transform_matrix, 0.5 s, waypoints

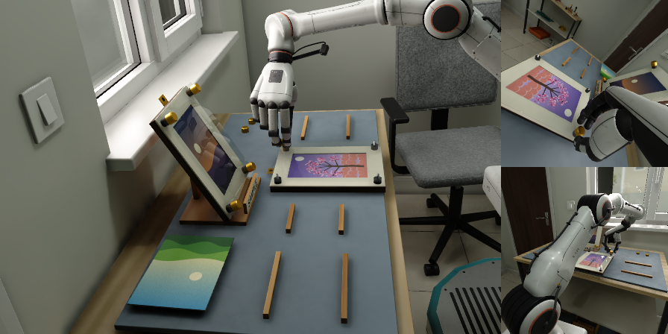R 711 -111 73, 2 -3 -100, 21 98 -2, 26, tips 21 43 176, 34 90 178, 9 90 178, -14 57 94, -30 55 85. Base. Camera 647 1109 632, 12 -88 -47, -99 -8 -10
matrix: -0.977 0.214 0.018 0.711 0.213 0.977 -0.025 -0.111 -0.023 -0.021 -1.000 0.073; gripper: 0.026; thumb: 0.021 0.043 0.176; index: 0.034 0.090 0.178; middle: 0.009 0.090 0.178; ring: -0.014 0.057 0.094; little: -0.030 0.055 0.085
base: 0.000 0.000 0.000

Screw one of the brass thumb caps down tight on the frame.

matrix: -0.997 -0.074 0.006 0.711 -0.074 0.997 -0.014 -0.111 -0.005 -0.015 -1.000 0.070; gripper: 0.013; thumb: 0.021 0.049 0.176; index: 0.034 0.080 0.178; middle: 0.009 0.082 0.178; ring: -0.014 0.056 0.093
